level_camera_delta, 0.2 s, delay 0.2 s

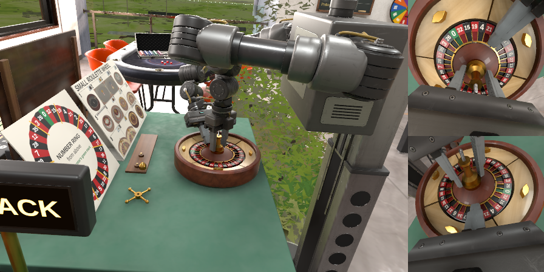R 45 498 955, 34 67 -66, -89 0 -46, 0. L 80 477 888, -1 100 0, 71 0 70, 45. Base. Camera 557, 3 45 89, 100 -6 0

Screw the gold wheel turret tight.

R499500501500500500500 L500500500500390500500 B500500500
